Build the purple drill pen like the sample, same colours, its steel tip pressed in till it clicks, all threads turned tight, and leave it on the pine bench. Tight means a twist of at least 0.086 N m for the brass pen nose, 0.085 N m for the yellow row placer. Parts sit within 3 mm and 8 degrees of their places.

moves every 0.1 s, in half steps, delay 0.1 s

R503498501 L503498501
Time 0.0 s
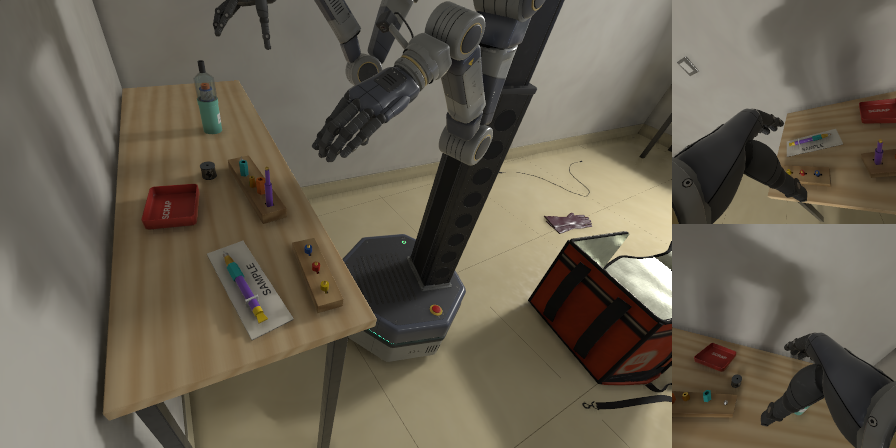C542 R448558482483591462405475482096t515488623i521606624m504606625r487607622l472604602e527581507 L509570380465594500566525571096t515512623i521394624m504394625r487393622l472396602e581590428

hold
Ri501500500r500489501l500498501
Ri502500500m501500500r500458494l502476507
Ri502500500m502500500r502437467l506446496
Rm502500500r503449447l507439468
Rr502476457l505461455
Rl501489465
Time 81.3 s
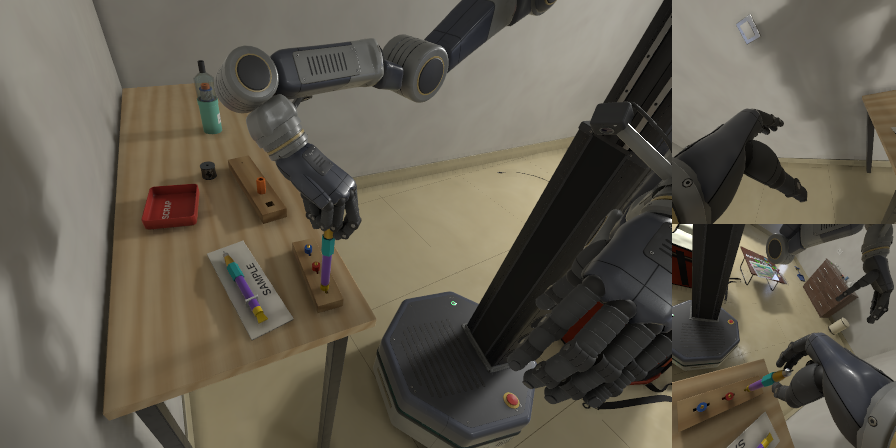C542 R504591351503600499591497459023t515528624i524566625m506566625r490540566l479540559e537545403 L553570294465594498561525575096t515512623i521394624m504394625r487393622l472396602e623589347

R505502502
Rt500504500i500496500m500495500
R503500501t500504500i500495500m500495500
Rt500504500m500495500
Rt500499500i500495500m500499500
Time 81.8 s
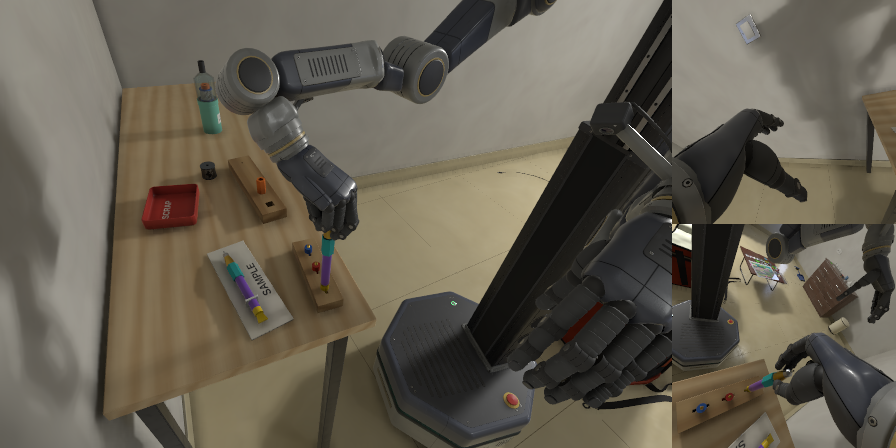C542 R504592351503600499591497459012t515532625i524559625m506560626r490540566l479540559e537546403 L553570294465594498561524575096t515512623i521394624m504394625r487393622l472396602e623589347

R502502504500504500500i500495500
R502502504500512500500i500495500
R503502503500520500500t500503500i500499500m500498500
R503502503498526501500t501509498i499499499m500496498r500500499l500500499
R502502504498528501500t501512497i499498498m500495498r500500497l500500497
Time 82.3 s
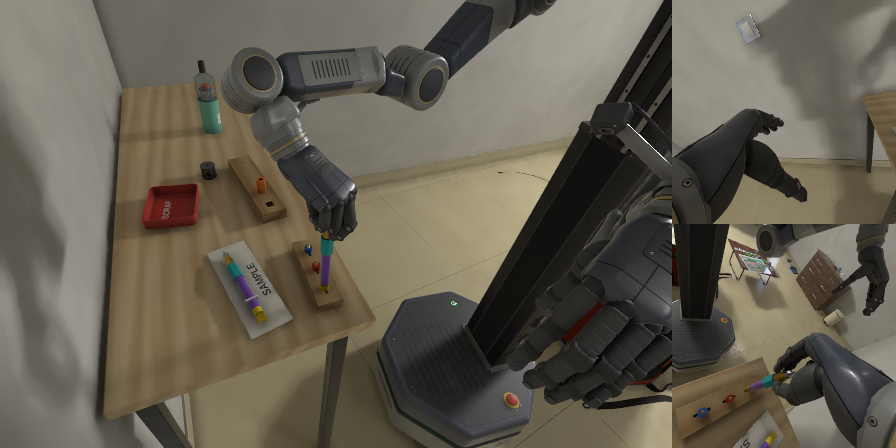C542 R504592351503600498585497447010t515532625i524556626m506559626r490540566l479540559e539552405 L553570294465594498561524575096t515512623i521394624m504394625r487393622l472396602e623589347

R502502504500534500500i499497498m499494497l501500497
R503502501500558500500t502511497i499496499r500500497
R503502501500584500500t502513496i499495499m499492497r500500497l501501498
R503502503499600498500t502514495i499494498l500500498e576578519
R502502506499604498500t502515495m500492496r500500497l500500498
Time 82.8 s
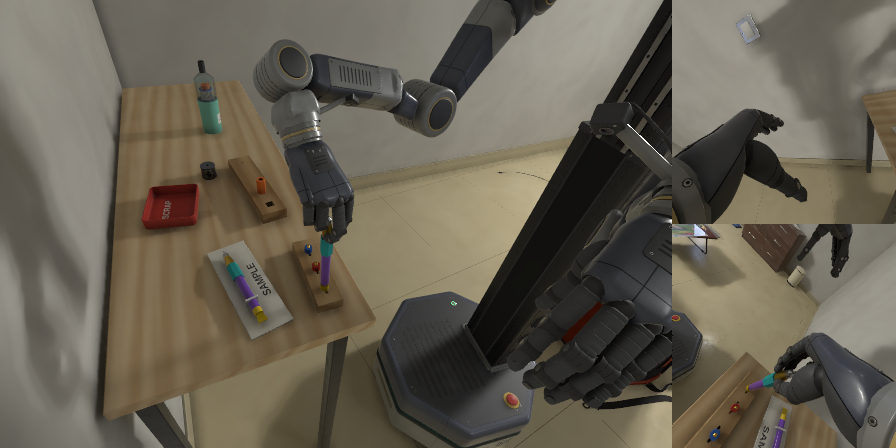C542 R504592351501600497547497412008t515534624i524555625m506559625r490540562l479540555e547564409 L553570294465594498561524575096t515512623i521394624m504394625r487393622l472396602e623589347

R502502504500604500500r500501497l500500498
R503502501500606500500m500491496l500501498
R503502501500606500500r500501497l500501498
R503502501500604500500
R503502501501604502500
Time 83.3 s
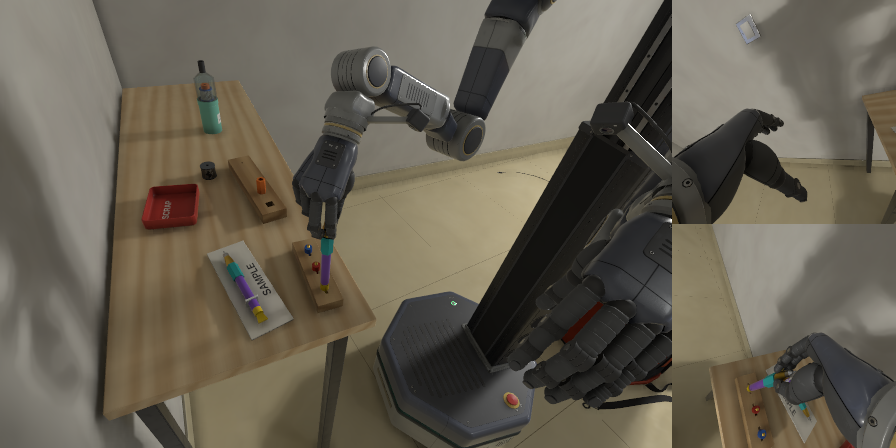C542 R504593351499600497443497418008t515534624i524555625m506559625r490541557l478541552e571581415 L553570294465594498561524575096t515512623i521394624m504394625r487393622l472396602e623589347

R502502499501604502500r500501499l500501499e541504480
R502502499500606500500
R504502498502606499500
R502502499503604501500
R502502499503604501500
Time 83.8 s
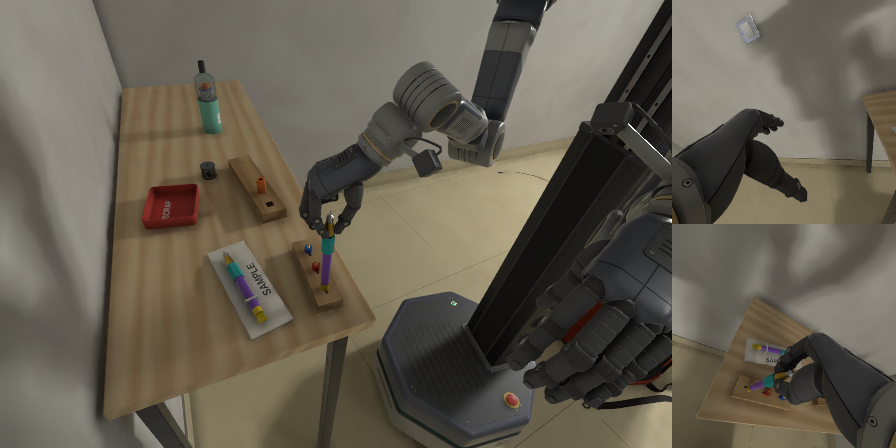C542 R504593351497600499400497492007t515534624i524555625m506559625r490542556l478542551e578580408 L553570294465594498561525575096t515512623i521394624m504394625r487393622l472396602e623590346

R502502499502606499500
R502502499502606499500
R500502500502602499500
R501500502502598499500
R502500504502584499500
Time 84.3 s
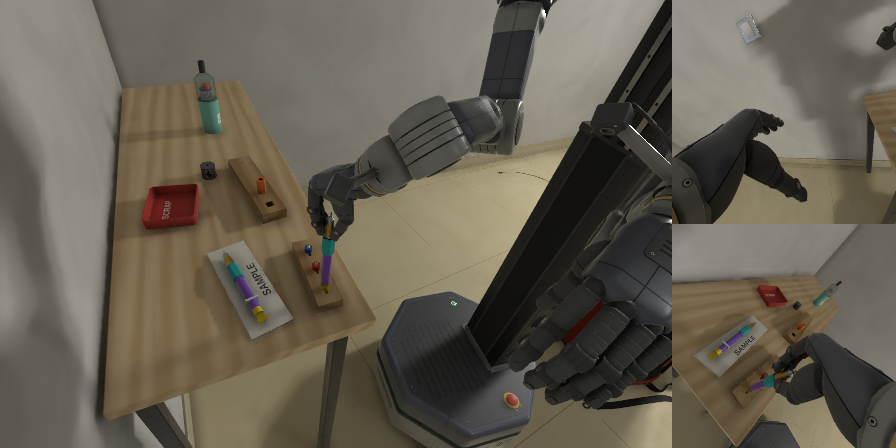C542 R504593351498600502445497584007t515534624i524555625m506559625r490542556l478542551e570558386 L553570294465594498561525575096t515512623i521394624m504394625r487393622l472396602e623590346

R502500504500568500500
R503500503500542500500
R503500503500516500500
hold
hold
